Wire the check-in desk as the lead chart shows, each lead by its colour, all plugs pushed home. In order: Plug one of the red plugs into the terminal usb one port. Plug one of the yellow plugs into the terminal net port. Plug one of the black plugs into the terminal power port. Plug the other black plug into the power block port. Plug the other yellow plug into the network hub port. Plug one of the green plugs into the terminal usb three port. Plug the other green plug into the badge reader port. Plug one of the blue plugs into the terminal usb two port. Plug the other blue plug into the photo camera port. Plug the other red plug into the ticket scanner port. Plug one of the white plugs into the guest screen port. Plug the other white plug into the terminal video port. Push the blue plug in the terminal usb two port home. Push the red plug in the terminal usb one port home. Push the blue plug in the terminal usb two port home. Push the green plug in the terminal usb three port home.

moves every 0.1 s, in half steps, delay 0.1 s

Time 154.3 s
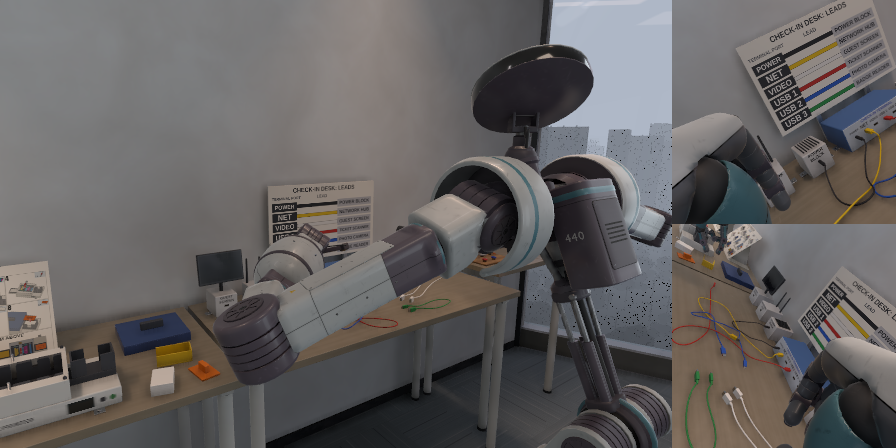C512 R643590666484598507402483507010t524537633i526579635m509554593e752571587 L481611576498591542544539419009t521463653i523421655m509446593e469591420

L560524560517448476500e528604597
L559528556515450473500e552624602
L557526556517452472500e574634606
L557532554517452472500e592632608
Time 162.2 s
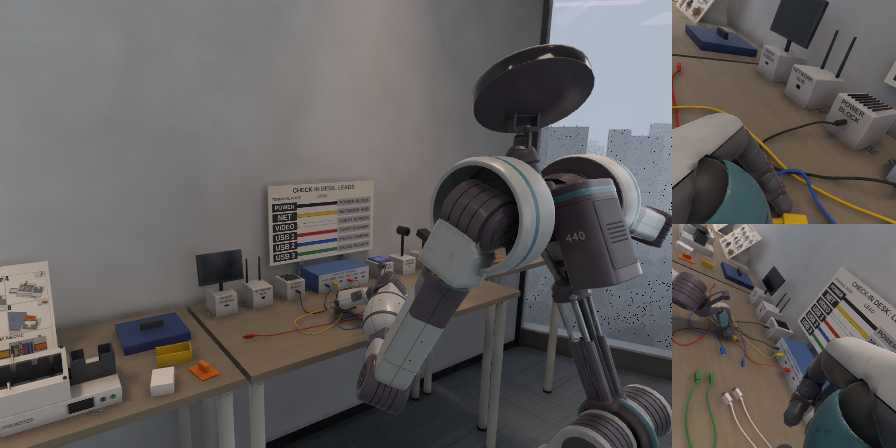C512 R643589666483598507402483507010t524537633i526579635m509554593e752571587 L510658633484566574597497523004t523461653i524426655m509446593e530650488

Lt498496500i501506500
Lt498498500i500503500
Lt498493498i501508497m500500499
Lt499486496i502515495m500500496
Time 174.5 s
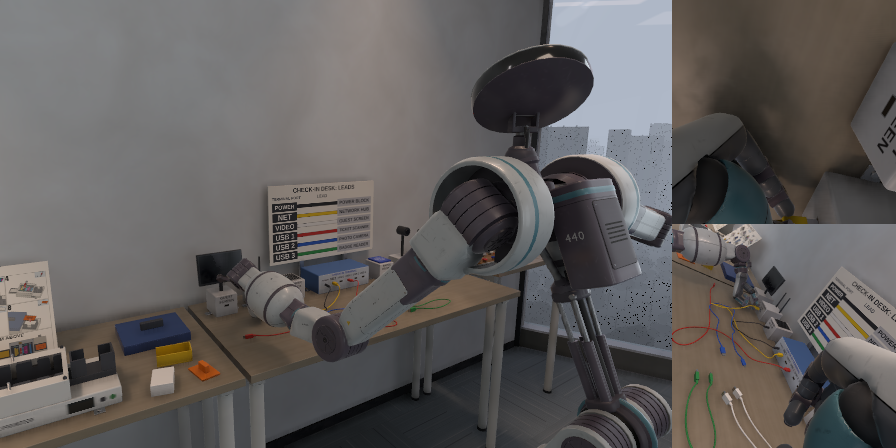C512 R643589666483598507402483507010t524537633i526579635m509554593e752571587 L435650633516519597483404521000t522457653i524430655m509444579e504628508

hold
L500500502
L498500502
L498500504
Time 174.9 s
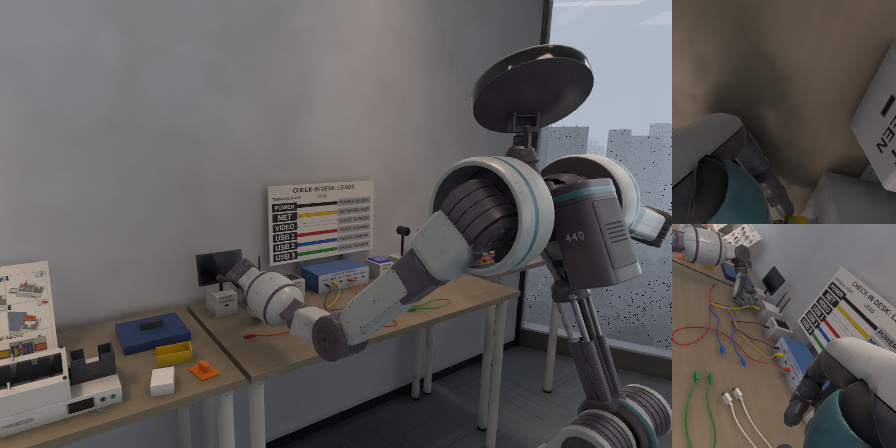C512 R643589666483598507402483507010t524537633i526579635m509554593e752571587 L434650633516519597483404521000t522457653i524430655m509444579e504628508

hold
L500500500t501487496i503515495
Lt501485495i503517494
hold
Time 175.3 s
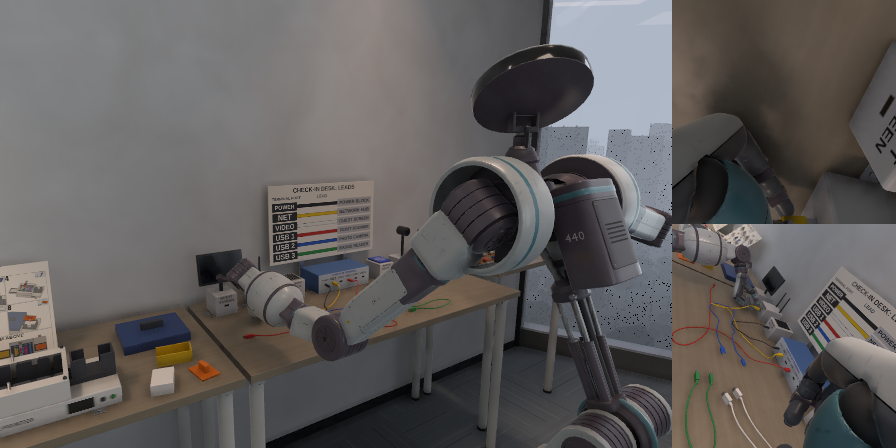C512 R643589666483598507402483507010t524537633i526579635m509554593e752571587 L434650633516519597483404521000t522457653i525430655m509444579e504628508

hold
hold
hold
Lt501489497i502513496
L502500502505500494500t501490497i502512496
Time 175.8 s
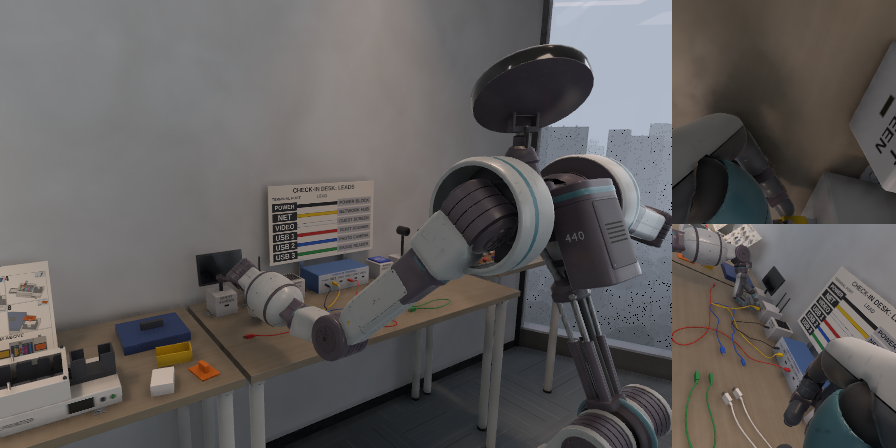C512 R643589666483598507402483507010t524537633i526579635m509554593e752571587 L434650633516519597483404521000t522457653i524430655m509444579e504628508

L504502504507500491500
L502504504505500492500t501491498i502511497
hold
Lt501489497i502512496
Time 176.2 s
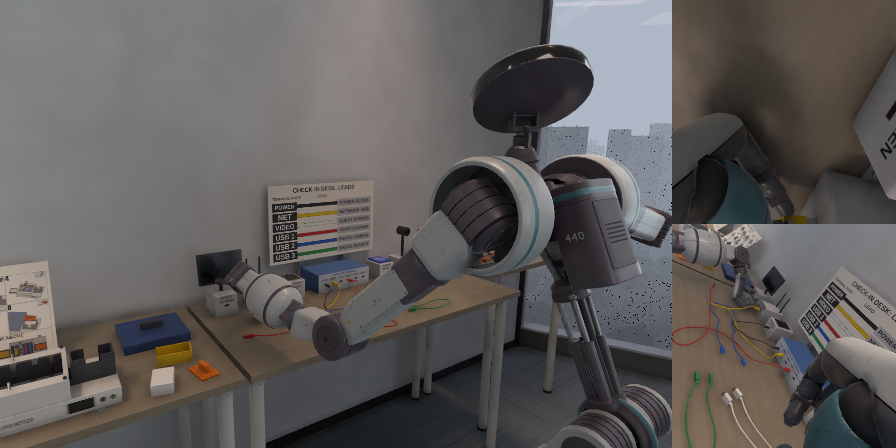C512 R643589666483598507402483507010t524537633i526579635m509554593e752571587 L435651634517515597479404518000t522457653i525430656m509444579e504628508

Lt501487496i502514495
Lt501486496i502515495
Lt501484495i502516494
Lt502483494i503518493
Lt502482494i503519493
Lt502480493i503520492
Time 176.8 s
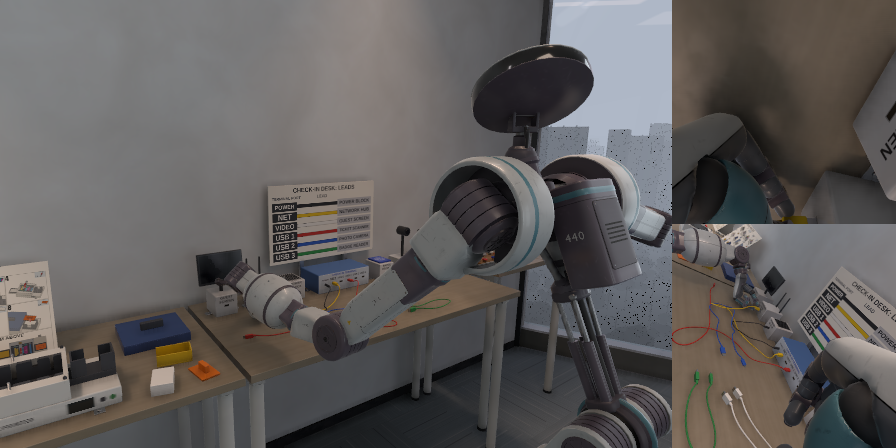C512 R643589666483598507402483507010t524537633i526579635m509554593e752571587 L435651634517515597479404518000t522457653i524431655m509444579e504628509

L500500504502500496500t503479493i504522491
L498502504505500492500
L497500506502500498500t503478492
L497500506495500508500
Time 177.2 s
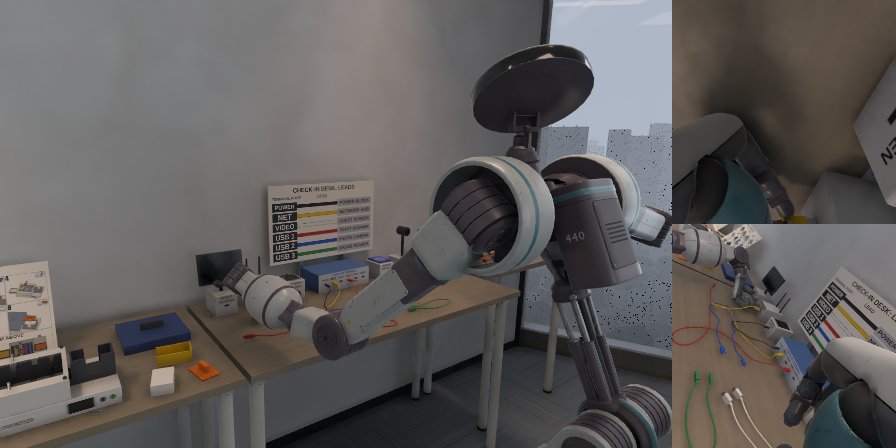C512 R643589666483598507402483507010t524537633i526579635m509554593e752571587 L434651634517512598476404516000t522457653i524431655m509444579e504627509

L499498506493500511500
L499498506493500509500
L497500506500500502500
L497502506505500494500
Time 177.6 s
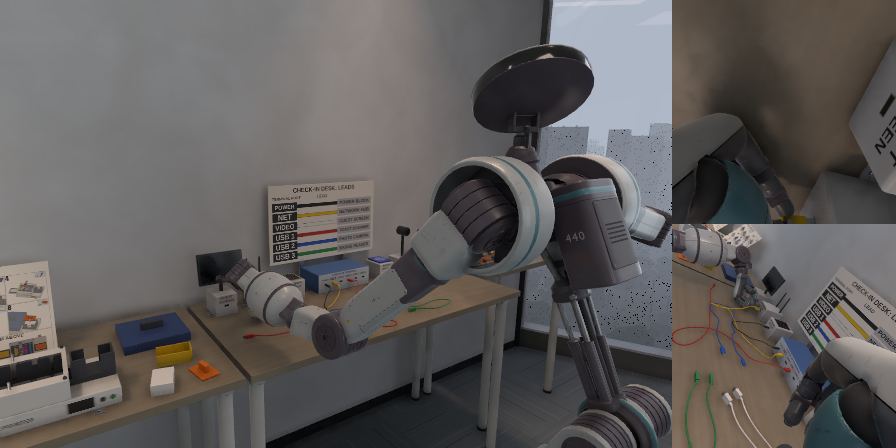C512 R643589666483598507402483507010t524537633i526579635m509554593e752571587 L434650634517518597482404521000t522456653i524430655m509444579e504627509

hold
hold
L502500504500496500500t503481494
L504500502500484500500t503482494i504520492
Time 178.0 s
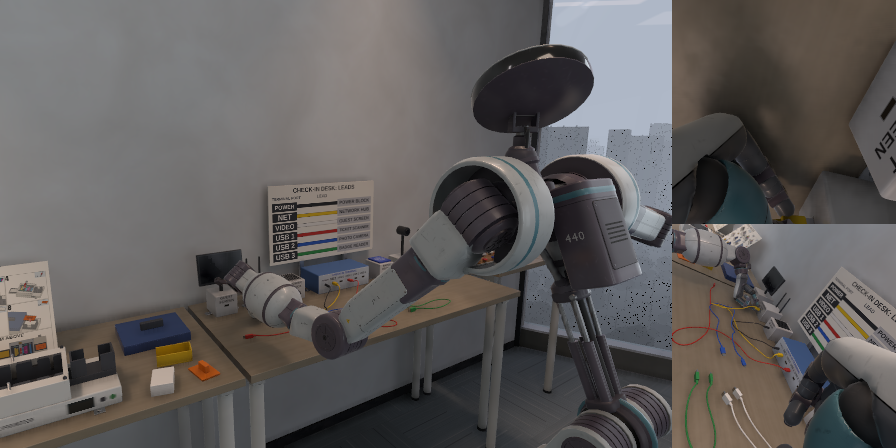C512 R643589666483598507402483507010t524537633i526579635m509554593e752571587 L434650634517515597479404519000t522456653i524430655m509444579e504627509

L508500503500470500500t503483495i504519493
L508500503500464500500t503484495i503518493
L506500503502462500500
L506500503502462500500t502485496i501517494
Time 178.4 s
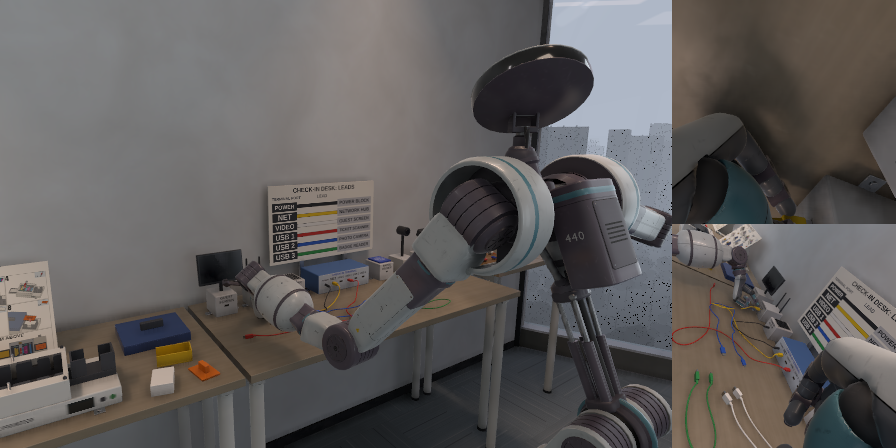C512 R643589666483598507402483507010t524537633i526579635m509554593e752571587 L435650635496515599475404514000t522456653i526430655m509444579e511633507

L506500505500462500500
L506500505500462500500
L505498507500466502500t504486495
L502500504500480502500t503484495
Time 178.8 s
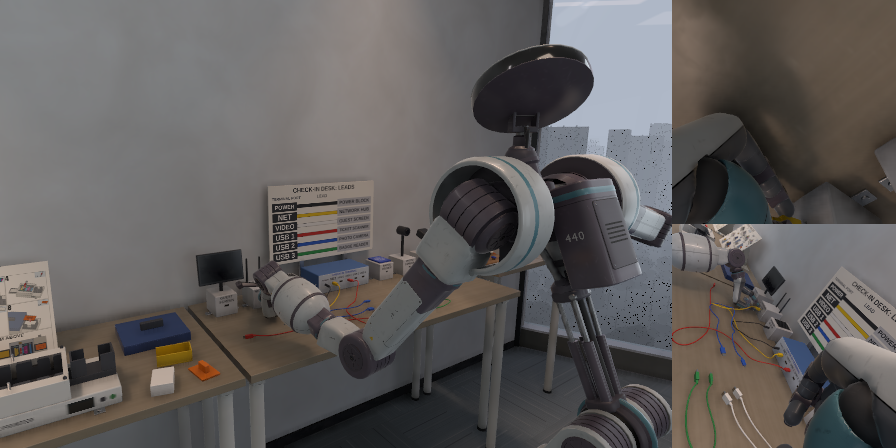C512 R643589666483598507402483507010t524537633i526579635m509554593e752571587 L435651635470515594472404507000t520457653i524430656m509444579e521639508

L500500502502492500500
hold
hold
L496498504t504481494i504521492
